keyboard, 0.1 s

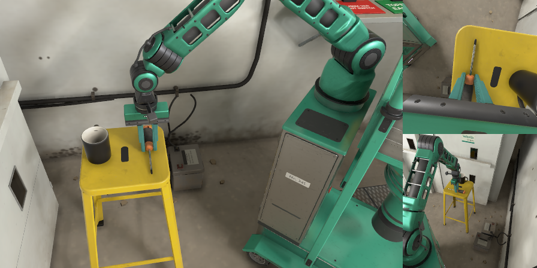R -127 785 777, 0 100 1, -98 0 -18, 27. Camera 1452, 4 68 73, 100 -6 0

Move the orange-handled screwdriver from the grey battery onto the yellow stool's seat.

> z29
